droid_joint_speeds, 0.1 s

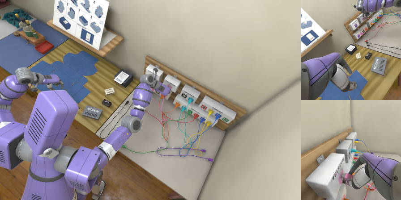R joints 105 24 -33 44 -7 -94 115, 715 -455 234, 53 -21 -82, -36 -93 0, 3, tips 16 35 124, 17 60 126, 7 45 63, -10 44 56. L joints 84 59 -22 122 82 -94 15, 458 220 264, 0 -1 -100, -82 57 -1, 15, tips 15 -25 124, 15 -68 125, 6 -43 75, -10 -40 67. Torso joints 388. Base. Camera -11 -427 1251, 51 5 -86, 27 -96 10

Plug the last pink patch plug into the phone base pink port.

[-0.02, 0.01, 0.00, 0.05, 0.00, -0.03, 0.00, 1.00, 0.005, 0.011, -0.010, 0.005, -0.015, -0.013, 0.000, 0.000, 0.000, 0.000, 0.000, 0.000, -0.01, 0.01, 0.01, 0.01, 0.01, 0.00, 0.00, 0.84, 0.000, 0.000, 0.000, 0.000, 0.000, 0.000, 0.000, 0.000, 0.000, 0.000, 0.000, 0.000, 0.000, 0.000, 0.000, 0.00]
